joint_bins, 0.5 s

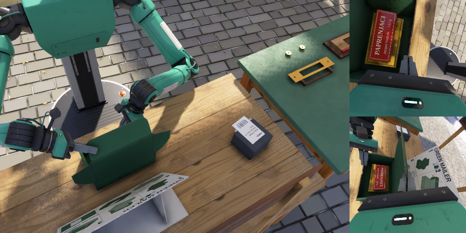R joints 56 30 -29 95 -95 77 -67, 681 -111 1047, 29 81 -51, 82 7 57, 3. L joints 45 25 -45 111 -112 92 -22, 530 23 855, 3 -51 -86, -100 -8 1, 3. Torso joints 551. Camera 1195 -130 1935, -49 29 -83, 44 90 5

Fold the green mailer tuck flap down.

97 134 138 156 107 79 77 7 128 128 128 128 128 128 128 7 128
